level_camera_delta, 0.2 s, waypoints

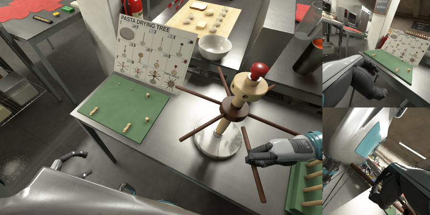R 235 429 128, -54 84 -1, -84 -53 3, 1, tips 19 34 106, 19 55 108, 7 45 63. L -270 573 168, 76 50 42, 49 -1 -87, 54, tips 15 -12 124, 21 -81 125, 4 -81 125. Base. Camera 635, 0 81 59, 100 0 0

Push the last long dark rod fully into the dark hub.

R500501505500499499499t501507497i501493496m500500500 L500500500501500500500t500500500m500500500 B500500500
